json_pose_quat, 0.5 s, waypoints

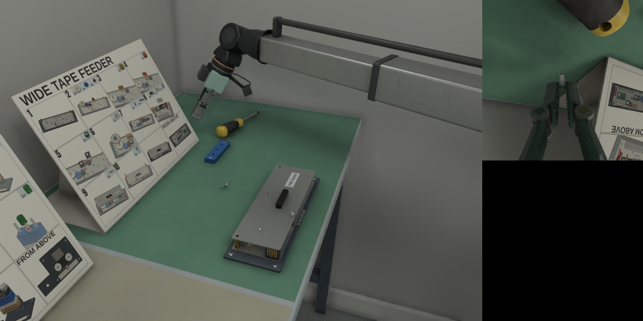R 1090 -347 60, 43 23 -87, -48 88 0, 8. Base. Camera 578 673 561, 30 -81 -50, -94 -35 0
{"arm": {"position": [1.090, -0.347, 0.060], "rotation": [0.246, -0.238, 0.938, 0.062], "gripper": 0.008}, "base": [0.000, 0.000, 0.000]}

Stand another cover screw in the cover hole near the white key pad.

{"arm": {"position": [0.947, -0.269, 0.062], "rotation": [0.232, -0.407, 0.877, 0.108], "gripper": 0.000}}
